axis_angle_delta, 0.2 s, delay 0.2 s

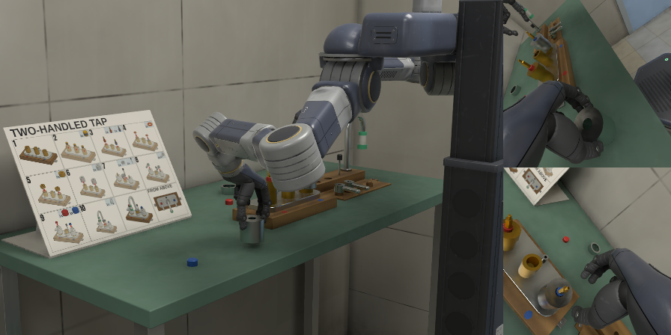R 406 -94 167, 0 -2 -100, 94 35 -1, 44, tips 15 17 125, 24 76 126, 6 76 126, -10 41 66, -21 39 59. L 290 269 62, 0 0 -100, -11 99 0, 48, tips 15 -14 124, 24 -77 125, 7 -77 125, -10 -42 57, -21 -40 52. Base. Camera -678 1372 487, 65 -74 -20, -75 -66 0

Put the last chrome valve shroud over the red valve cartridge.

right position: 2.6 -9.3 -1.6; rotation: 0.12 0.00 -0.99 3.6; gripper: 2.9; thumb: 0.0 0.8 -0.1; index: 0.0 -0.7 0.0; middle: 0.0 -0.8 0.0; ring: 0.0 0.0 0.0; little: 0.0 0.0 0.0
left position: 2.9 -5.3 5.9; rotation: 0.01 -0.01 1.00 16.4; gripper: 3.3; thumb: 0.2 -2.3 -0.4; index: -0.1 1.1 -0.2; middle: 0.0 1.2 -0.3; ring: -0.1 -0.1 -0.1; little: 0.0 -0.1 0.0
base: 0.0 0.0 0.0
